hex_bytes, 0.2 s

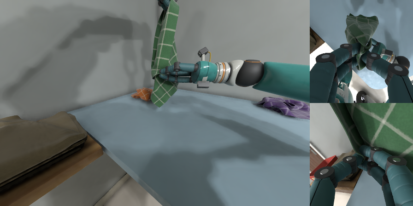R 31 33 342, -99 0 17, 15 50 85, 0, tips 0 -4 145, 12 5 148, -12 -1 146. L 42 -160 397, 1 100 -1, 97 -1 25, 0, tips 0 5 146, 12 -4 147, -12 -5 148. Base. Head 10 22. Camera 173, 0 38 93, 100 0 0

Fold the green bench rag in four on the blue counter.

81B7E97D77F47B17B8FFF8008008008008008008008008008037F4801800800837FFF800800800800800800800800800800800800800800
